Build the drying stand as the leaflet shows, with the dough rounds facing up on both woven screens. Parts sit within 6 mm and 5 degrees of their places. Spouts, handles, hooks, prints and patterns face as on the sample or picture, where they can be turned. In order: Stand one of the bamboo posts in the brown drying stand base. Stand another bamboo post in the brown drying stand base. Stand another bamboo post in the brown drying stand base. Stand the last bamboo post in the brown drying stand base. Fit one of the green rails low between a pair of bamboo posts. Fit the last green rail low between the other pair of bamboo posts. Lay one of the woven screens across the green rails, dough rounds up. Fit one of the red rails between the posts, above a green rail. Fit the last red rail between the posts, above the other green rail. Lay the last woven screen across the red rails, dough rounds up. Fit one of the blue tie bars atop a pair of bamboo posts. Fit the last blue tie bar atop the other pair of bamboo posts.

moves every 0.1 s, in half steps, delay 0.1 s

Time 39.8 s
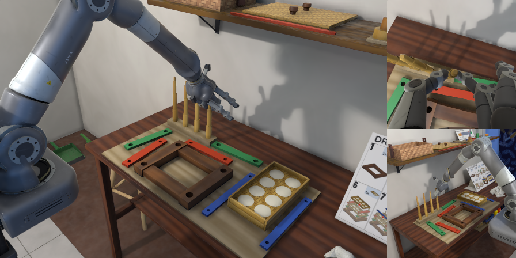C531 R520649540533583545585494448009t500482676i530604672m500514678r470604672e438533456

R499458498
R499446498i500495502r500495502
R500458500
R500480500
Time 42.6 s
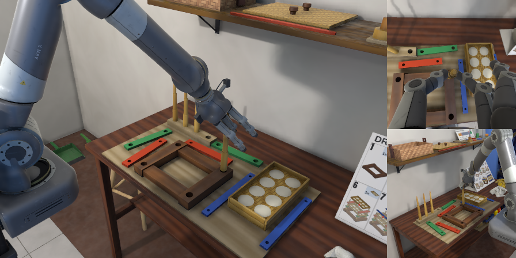C531 R531639480545583533564496424008t500482676i530595676m500514678r470595676e430518429

hold
R500500500
hold
hold
hold
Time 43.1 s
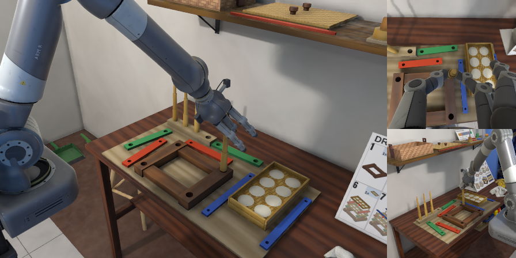C531 R531640480545583533564496424008t500482676i530595676m500514678r470595676e430518429

R500502500
hold
R501506502
R501508502
R500512500
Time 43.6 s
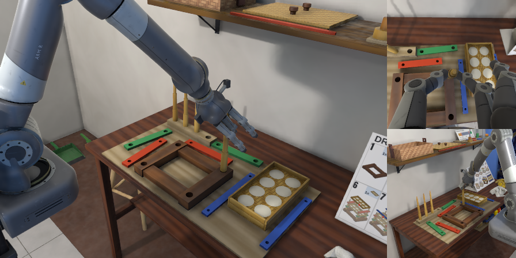C531 R531640480545583533564496424008t500482676i530595676m500514678r470595676e431519429

R499512498
R499510498
hold
hold
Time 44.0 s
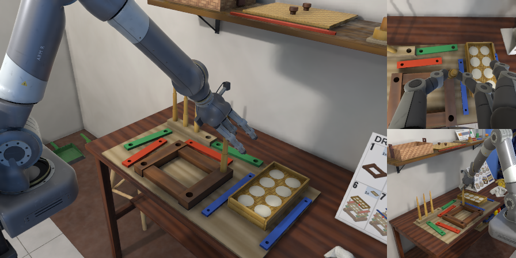C531 R532642480545583533564496424008t500482676i530595676m500514678r470595676e432519428

R500518500t500512495i500501500m500483493r500501500
R500530500t500518492i500502499m500473487r500502499
R500536500t500520491i500501500m500470485r500501500
R501538502t500520491i500499500r500499500
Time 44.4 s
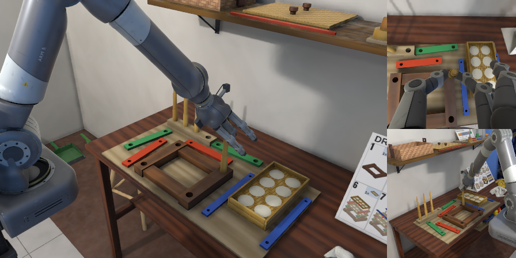C531 R532644480545583533564496424008t500482675i530596676m500514678r470596676e434520428

R500536500
R502534499m500470485
R500528500
R500530500
